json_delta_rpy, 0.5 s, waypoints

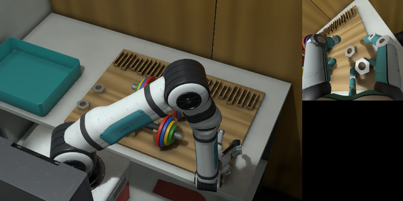R 466 -277 80, 85 15 -50, -49 -9 -86, 102, tips 0 -59 146, 56 -18 147, 35 48 147, -35 48 147, -56 -18 147. Base. Camera -482 -537 1354, 60 33 -73, 45 -89 -3

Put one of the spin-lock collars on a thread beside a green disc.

{"arm": {"position": {"x": -1.5, "y": 0.4, "z": -13.9}, "rotation": {"roll": -0.1, "pitch": 0.0, "yaw": 0.0}, "grip": 0.48, "thumb": {"thumb_x": 0.0, "thumb_y": 14.6, "thumb_z": -0.9}, "index": {"index_x": -16.7, "index_y": 5.1, "index_z": -2.5}, "middle": {"middle_x": -10.3, "middle_y": -13.6, "middle_z": -2.5}, "ring": {"ring_x": 10.2, "ring_y": -14.1, "ring_z": -2.4}, "little": {"little_x": 16.7, "little_y": 4.9, "little_z": -2.5}}, "base": {"forward": 0.1, "left": -0.2, "turn_left": 0.0}}
